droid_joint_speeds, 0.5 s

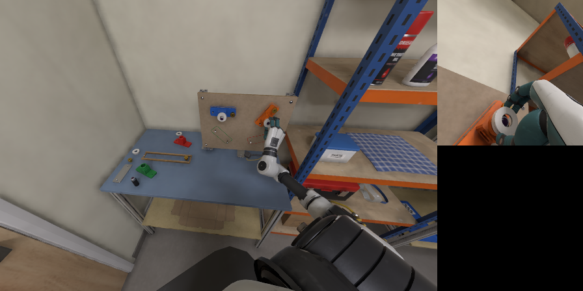R joints -5 46 77 -98 -61 156, 468 -568 1136, 81 -59 0, -15 -21 97, 39, tips 15 19 124, 24 73 125, 6 73 125, -10 44 55, -22 42 50. Torso joints 434. Base. Head -30 42. Camera 64 -48 1544, 64 -37 -67, -50 -87 0

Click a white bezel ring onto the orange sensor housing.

[0.06, -0.01, -0.07, -0.04, 0.04, 0.04, 0.75, 0.000, 0.000, 0.000, 0.000, 0.000, 0.000, 0.000, 0.000, 0.000, 0.000, 0.000, 0.000, 0.000, 0.000, 0.000, 0.000, 0.000, 0.000, 0.000, 0.00, 0.00]
